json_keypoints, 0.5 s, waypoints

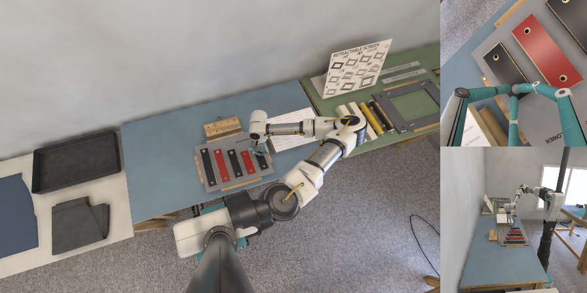R 317 -367 51, -29 -11 -95, 88 36 -31, 14, tips 0 -12 200, 12 7 199, -12 7 199. Base. Camera 29 -27 1137, 34 -10 -93, -30 -95 0
{"arm": {"points": [352.0, -353.5, 164.6, 302.2, -373.0, 55.9, 332.0, -361.0, 45.3], "thumb": [0.0, -12.5, 199.6], "index": [12.0, 6.8, 199.4], "middle": [-11.9, 6.9, 199.3]}, "base": [0.0, 0.0, 0.000]}

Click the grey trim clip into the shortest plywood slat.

{"arm": {"points": [351.2, -353.0, 142.9, 307.3, -370.1, 32.0, 325.4, -362.8, 25.6], "thumb": [0.0, -2.7, 199.6], "index": [4.7, 2.4, 199.1], "middle": [-4.4, 3.0, 199.3]}, "base": [0.1, 0.0, 0.000]}
